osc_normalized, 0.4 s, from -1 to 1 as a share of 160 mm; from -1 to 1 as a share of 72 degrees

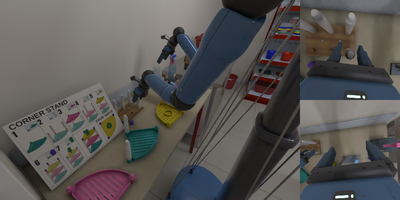R 582 -347 1125, 50 3 -86, 5 -100 0, 94. L 590 -34 934, 48 -7 -88, -14 -99 0, 48. Base. Camera 55 606 1460, 47 -70 -54, -83 -56 0

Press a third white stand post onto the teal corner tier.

[0.000, 0.000, 0.000, 0.000, 0.000, 0.000, -1.00, 0.003, -0.001, -0.052, 0.000, 0.000, 0.000, 0.34, 0.000, 0.000, 0.000]
